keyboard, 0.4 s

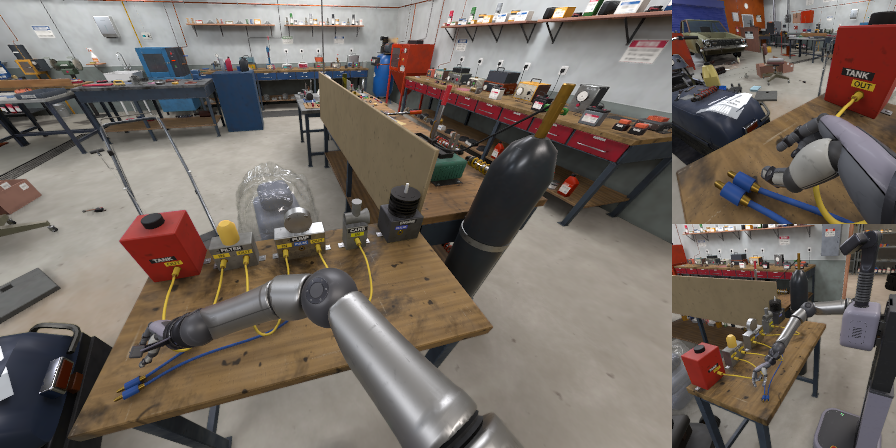R -440 556 203, -58 67 -47, -63 1 78, 14, tips 13 21 105, 13 58 106, 5 37 62, -9 34 55. Base. Camera 613, 0 64 77, 100 0 0

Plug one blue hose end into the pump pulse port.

> d4 f16 s6 x1
